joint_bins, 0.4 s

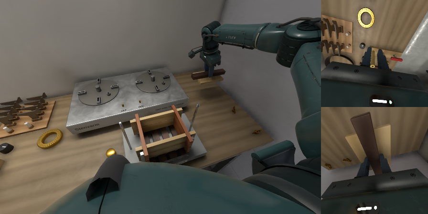R joints 101 44 -116 58 -88 82 -75, 577 -449 944, 0 -26 -97, 100 -3 1, 29. L joints 115 70 -108 91 98 -96 -70, 450 431 1037, 0 0 -100, -100 1 0, 18. Torso joints 389. Base. Head -18 48. Camera 104 -25 1316, 64 -21 -74, -31 -95 0

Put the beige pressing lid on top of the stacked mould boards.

159 144 127 209 128 150 184 0 128 128 128 128 128 128 128 42 128 128 128 128 128 128
